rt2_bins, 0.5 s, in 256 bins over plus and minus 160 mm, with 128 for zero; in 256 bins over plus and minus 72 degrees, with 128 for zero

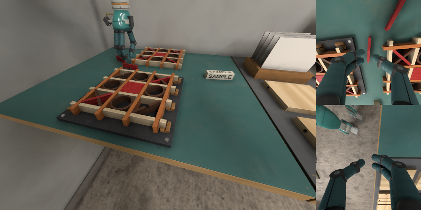R 313 -101 920, 0 1 -100, 86 51 0, 15, tips 0 -17 145, 12 15 147, -12 16 146. L 455 483 881, -4 -4 -100, 95 30 -6, 18, tips 0 18 145, 12 -17 147, -12 -17 147. Base. Head 42 42. Camera 170 56 1041, 55 50 -67, 67 -74 0

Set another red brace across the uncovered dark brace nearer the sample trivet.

0 128 128 128 128 128 128 224 128 128 128 128 128 128 128 128 128 127 128 114 129 128 128 219 128 128 128 128 128 128 128 128 128 128 128 128 128 128
